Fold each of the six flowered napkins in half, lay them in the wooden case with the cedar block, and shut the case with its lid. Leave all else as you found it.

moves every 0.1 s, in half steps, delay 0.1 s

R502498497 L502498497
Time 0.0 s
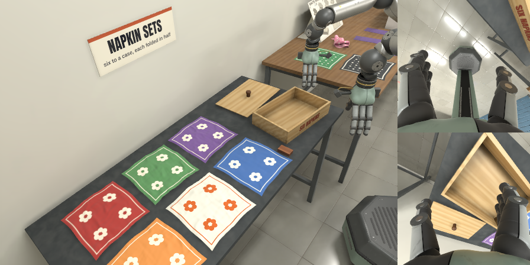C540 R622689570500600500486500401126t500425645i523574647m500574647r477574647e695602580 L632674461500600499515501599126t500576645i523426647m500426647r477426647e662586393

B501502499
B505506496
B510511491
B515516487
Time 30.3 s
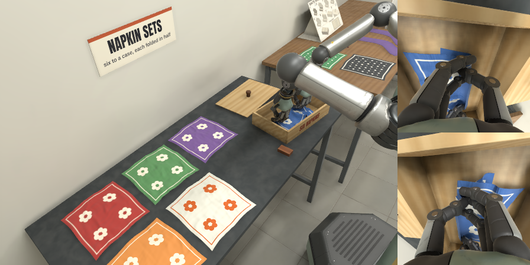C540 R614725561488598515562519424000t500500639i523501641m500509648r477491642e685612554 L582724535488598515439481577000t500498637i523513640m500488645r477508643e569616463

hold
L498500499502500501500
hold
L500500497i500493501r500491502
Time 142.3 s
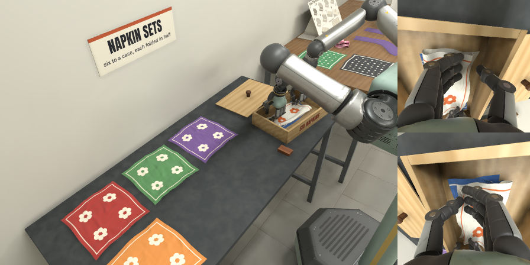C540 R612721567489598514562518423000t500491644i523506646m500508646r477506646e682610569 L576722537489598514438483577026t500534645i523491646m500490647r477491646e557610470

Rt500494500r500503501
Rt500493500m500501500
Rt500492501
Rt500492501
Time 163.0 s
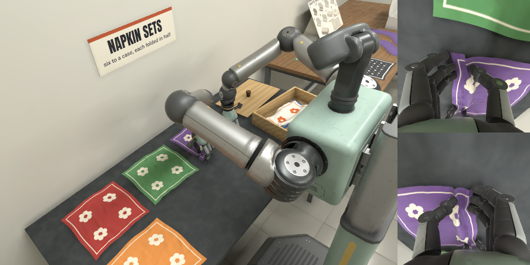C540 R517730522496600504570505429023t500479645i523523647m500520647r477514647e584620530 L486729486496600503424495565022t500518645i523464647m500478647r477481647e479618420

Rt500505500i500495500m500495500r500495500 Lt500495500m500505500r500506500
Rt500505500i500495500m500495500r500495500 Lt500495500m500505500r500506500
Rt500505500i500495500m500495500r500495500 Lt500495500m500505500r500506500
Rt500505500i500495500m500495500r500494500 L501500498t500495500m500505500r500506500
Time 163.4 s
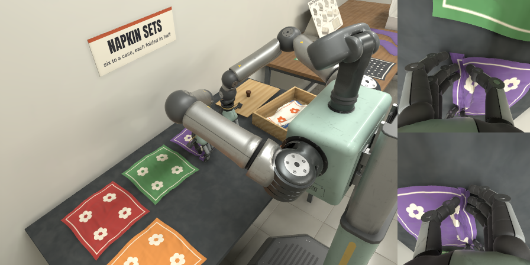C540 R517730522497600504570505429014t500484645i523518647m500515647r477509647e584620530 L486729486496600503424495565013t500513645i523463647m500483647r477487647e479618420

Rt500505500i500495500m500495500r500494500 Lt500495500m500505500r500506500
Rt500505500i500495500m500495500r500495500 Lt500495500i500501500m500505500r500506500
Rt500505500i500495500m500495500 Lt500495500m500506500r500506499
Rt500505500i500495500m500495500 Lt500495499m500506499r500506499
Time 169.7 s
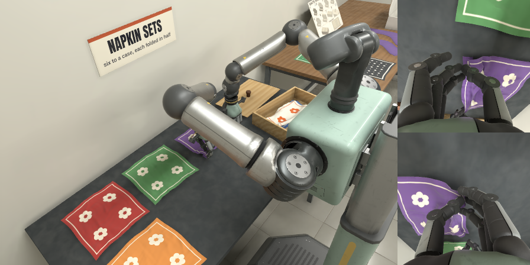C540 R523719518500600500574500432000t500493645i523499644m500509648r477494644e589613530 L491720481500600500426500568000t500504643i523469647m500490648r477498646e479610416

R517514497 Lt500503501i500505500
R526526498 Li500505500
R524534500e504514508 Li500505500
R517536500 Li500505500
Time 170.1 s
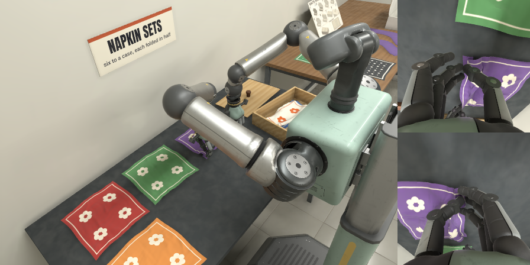C540 R526724518500600500574500432000t500493645i523499644m500509648r477494644e590615531 L491719481500600500426500568000t500507644i523475647m500492648r477497646e479610416

R509522497 Lt500502500i500505500
R504506498 Li500505500
R501498498 Lt500501501i500505500m500504498
Lt500501501i500505500
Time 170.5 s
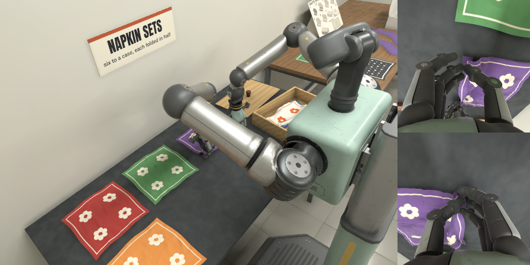C540 R528728518500600500574500432000t500493645i523499644m500509648r477494644e591617532 L491720481500600500426500568000t500509644i523481647m500493648r477497646e479610416

Rt500498498i500505501m500503499r500503500 Li500505500
Rt500496499 Lt500501500i500505500
Rt500493500i500506501m500501499r500503500 Li500505500m500502499
Rt500491502i500506502m500499499r500504500 Li500505500
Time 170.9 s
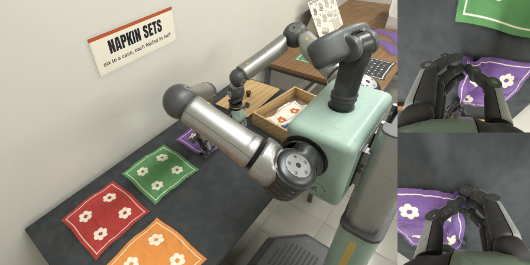C540 R528728518500600500574500432002t500491644i523502644m500511647r477496644e591617532 L491720481500600500426500568000t500510645i523487647m500494647r477497646e479610416

Rt500491502i500506502r500504501 Li500505500
Rt500491502i500505502r500505501 Li500505500
Rt500491501r500505502 Li500505500
Rt500491501r500505502 Lt500498499i500501499m500503499r500501500
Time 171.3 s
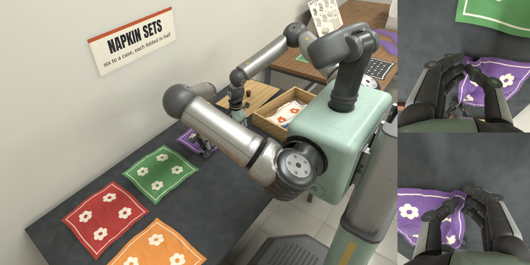C540 R528728518500600500574500432010t500482646i523508646m500510647r477500644e591617532 L491720481500600500426500568000t500510645i523491647m500494647r477497646e479610416

Rt500492500r500505501 Lt500493497i500502498m500505498r500503499
Rt500492500r500505501 Lt500488495i500504498m500508497r500505498
Rt500492500r500505501 Lt500490496i500503499m500507497
Rt500491500r500504501 Lt500498499i500499500m500504498r500499500
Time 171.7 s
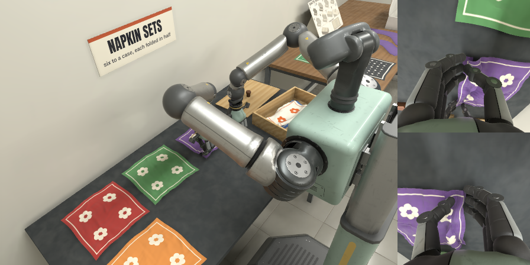C540 R528728518500600500574500432020t500472646i523509647m500510647r477506646e591617532 L491720481500600500426500568000t500507644i523496645m500494647r477500645e479610416

Rt500491500 Lt500499500i500497501m500504498
Rt500491499 Lt500508501i500494502m500497500r500496500
Rt500491499 Lt500505500r500496500
Rt500491499 Lt500508501r500496500
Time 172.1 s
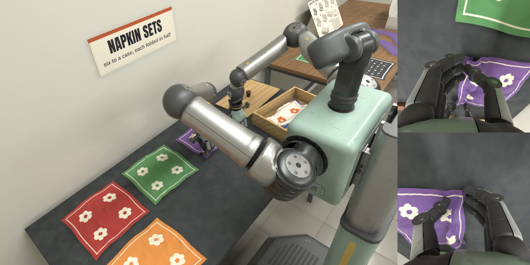C540 R528728518500600500574500432030t500462646i523509647m500510647r477509647e591617532 L491720481500600500426500568000t500510644i523492646m500492647r477498645e479610416

Rt500493499 Lt500509501m500499499r500495501
Lt500509501r500494501
Lt500509501r500496501
Lt500510501
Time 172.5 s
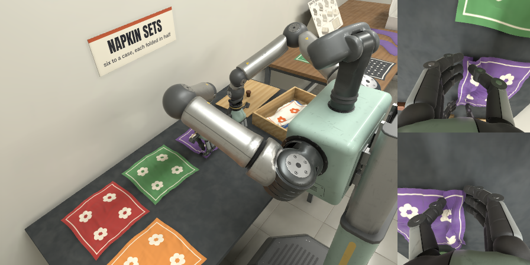C540 R528728518500600500574500432037t500455645i523509647m500510647r477509647e591617532 L491720481500600500426500568010t500519645i523491647m500491647r477492646e479610416

Lt500510501
Lt500510500
Lt500509500
Lt500509500
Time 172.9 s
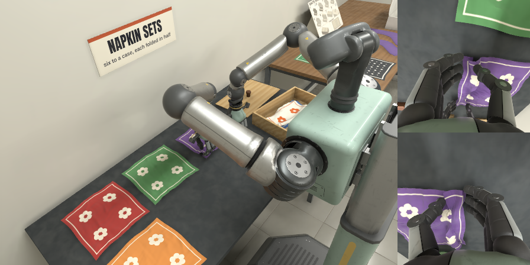C540 R528728518500600500574500432038t500454645i523509647m500510647r477509647e591617532 L491720481500600500426500568019t500528646i523491647m500491646r477491646e479610416

Lt500510500
Lt500509499
R501496498 Lt500510499
R501478498 L500488497
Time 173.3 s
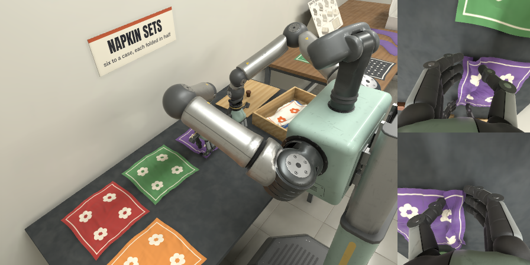C540 R528728518500600500574500432038t500454645i523509647m500510647r477509647e591617532 L491720481500600500426500568031t500540646i523491647m500491646r477491646e479610416

R500456497 L498476499
R497444498 L493468503
R490444500500502500500 L485468504500498500500
R473452511500504500500 L472474512500496500500t500501500
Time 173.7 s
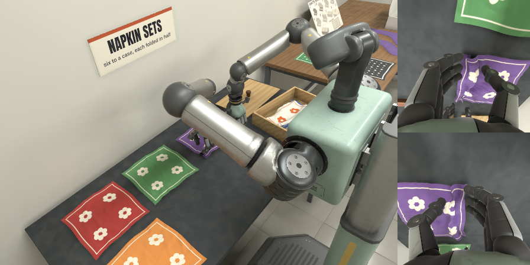C540 R528720517500600500574500432038t500454645i523509647m500510647r477509647e592613532 L490715482500600500426500568036t500545645i523491647m500491646r477491646e480608415

R456464518500506500500 L458480522500494500500
R435474527501506498500 L444486532500494500500
R419480536500506500500 L432490538500494500500
R422486536500506500500e431508459 L435492537500494500500
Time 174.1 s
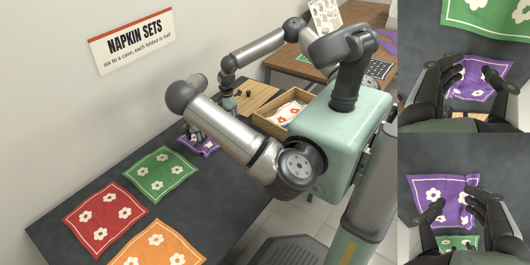C540 R516711523500600500571500429038t500454645i523509647m500510647r477509647e587610528 L480711488500600500423500564037t500545645i523491647m500491646r477491646e481608417

R435492530 L445494530e512530532
R464494516502502501500 L471496517
R491496503 L492498504
hold
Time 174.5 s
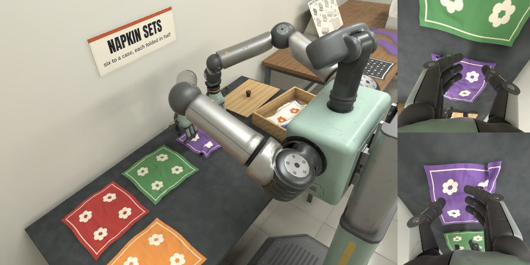C540 R504710529500600500569500427038t500454645i523509647m500510647r477509647e575612521 L470710493500600500422501563037t500545645i523491647m500491646r477491646e483612422

hold
hold
R500500500 B506504491
B518511476
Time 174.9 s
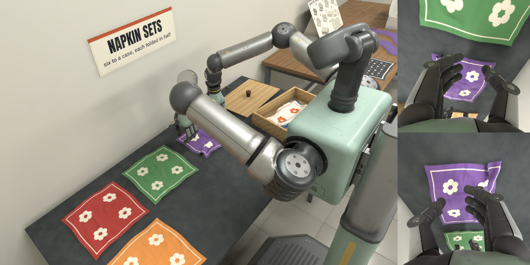C540 R504710528500600500569500427038t500454645i523509647m500510647r477509647e575612521 L470710493500600500422500563037t500545645i523491647m500491646r477491646e483612422

B529517462
B533520456
B530518460
B521513472
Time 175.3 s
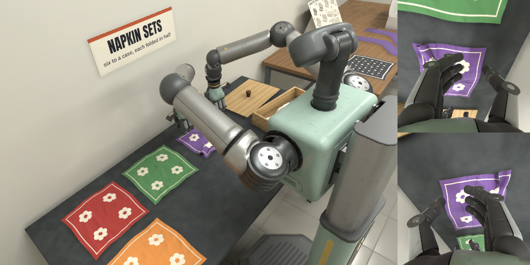C540 R505711542500600500560500420038t500454645i523509647m500510647r477509647e575612525 L467711511500600499430501571037t500545645i523491647m500491646r477491646e475612437

L509490491
hold
hold
hold
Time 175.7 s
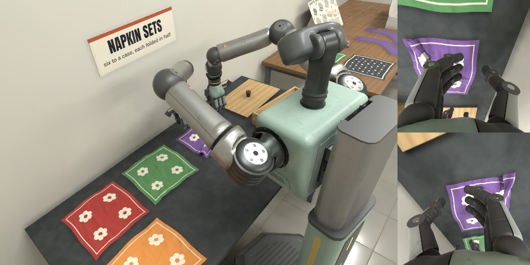C540 R506710545500600500557501418038t500454645i523509647m500510647r477509647e576611528 L467710515500600500432500573037t500545645i523491647m500491646r477491646e469611443

hold
hold
hold
R503496495
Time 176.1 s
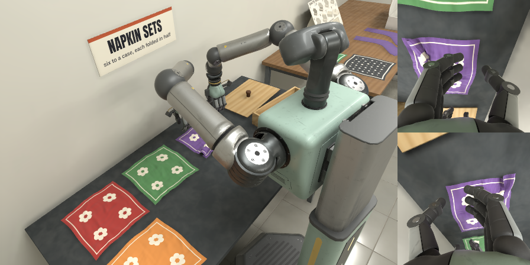C540 R506711546500600500557500418038t500454645i523509647m500510647r477509647e575612527 L467711516500600499432500573037t500545645i523491647m500491646r477491646e470612444

hold
hold
R488512499500496500500 L496512495500498500500
R477528498500492500500 L491528491500494500500
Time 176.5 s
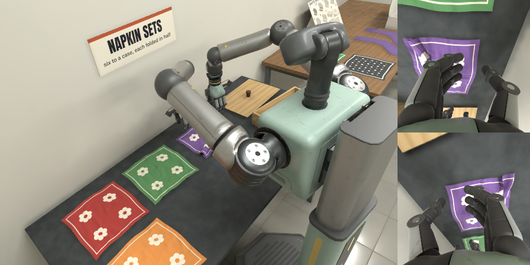C540 R506710546500600500558500418038t500454645i523509647m500510647r477509647e575612527 L467710516500600500432500573037t500545645i523491647m500491646r477491646e470612443

R472542498498490499500 L486542488498490499500
R475548497500490500500 L488548489500490497500
R484552499500492500500 L493552493501492498500
R496552499500494500500e482550502 L499552494
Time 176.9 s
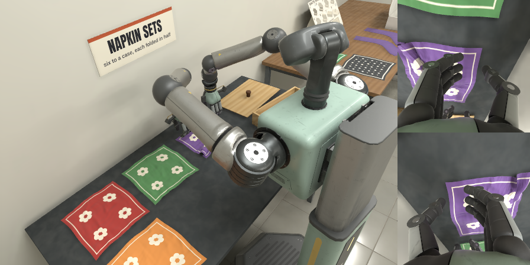C540 R500720545500600499563499423038t500454645i523509647m500510647r477509647e568618525 L464720514501600499427501569037t500545645i523491647m500491646r477491646e468617444

R501548498e489548505 L502546497500498500500
R504540498 L503538500e499542512
R501520498 L501522498e499534509
R501504498
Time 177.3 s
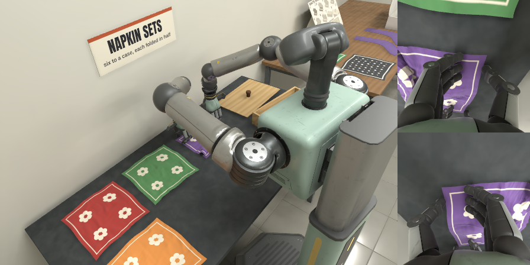C540 R500730546501600499565499424038t500454645i523509647m500510647r477509647e566626526 L465730514501600499426502568037t500545645i523491647m500491646r477491646e466625445

hold
hold
L501500498t500491500
Lt500480500
Lt500480500
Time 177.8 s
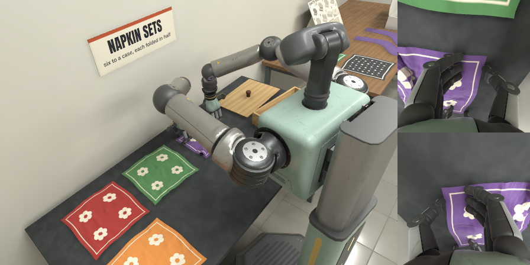C540 R500730546500600499565499424038t500454645i523509647m500509647r477509647e566627526 L465730514501600499426501568035t500544645i523491646m500491646r477491646e466626445

Lt500481500
Lt500482499
Lt500482498
Lt500482498
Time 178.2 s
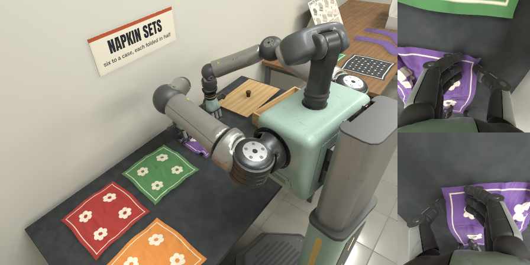C540 R500730546501600500565499424038t500454645i523509647m500509647r477509647e566627526 L464730514501600500426501568016t500525646i523490647m500491646r477491646e466626445

Lt500483497
Lt500482495
Lt500492497
Lt500496498
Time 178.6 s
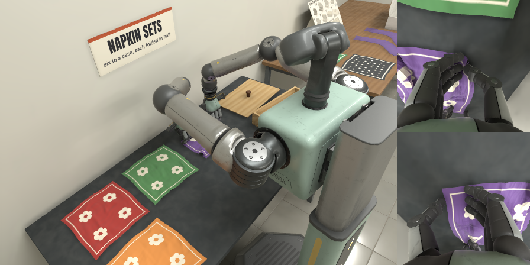C540 R500730546501600500565499424038t500454645i523509647m500510647r477509647e566627526 L464730514501600499426501568000t500508644i523491646m500490646r477491646e466626445

Lt500498499
Rt500510500 Lt500499499
Rt500519501
Rt500519501
Rt500518500
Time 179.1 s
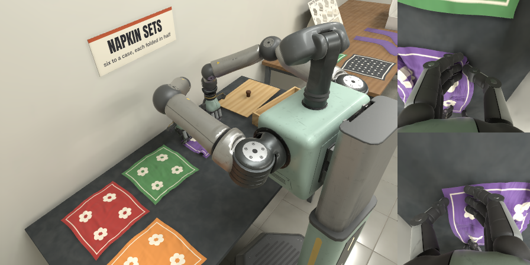C540 R500730546501600500565499424028t500464646i523509647m500510647r477509647e566627526 L464730514501600499426501568000t500506643i523491647m500489647r477491646e466626445

Rt500519499
Rt500520498
Rt500519497
Rt500519496
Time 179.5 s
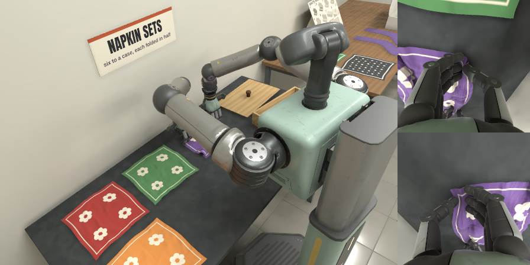C540 R500730546500600500565500424009t500483645i523510647m500510647r477509647e566626526 L464730514501600499426501568000t500507643i523491647m500489647r477491646e466626445

Rt500519494
Rt500509497
Rt500504498
Rt500501499
hold
Li500503499m500510495r500503499
hold
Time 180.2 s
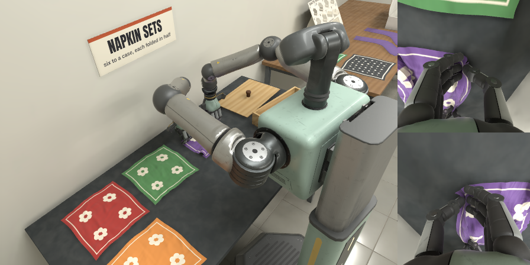C540 R500730546500600500565499424001t500494644i523509647m500512647r477509647e566627526 L464730514501600499426501568000t500507643i523491647m500489647r477491646e466626445

hold
hold
hold
hold
hold
hold
hold
hold
Ri500497499m500489495r500497499
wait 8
R501490498 L502490497
R501480498 L502480497502502501500
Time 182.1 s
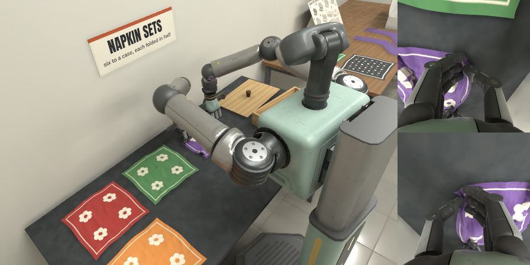C540 R500730546501600499565499424000t500492644i523507646m500510646r477507646e566627526 L464730514501600499426501568000t500507644i523493646m500491646r477494645e466626445

R502472497 L502472497
R502468497 L502466497502502501500
R504466498 L504466498500502500500
R504466498 L501466498499504502500
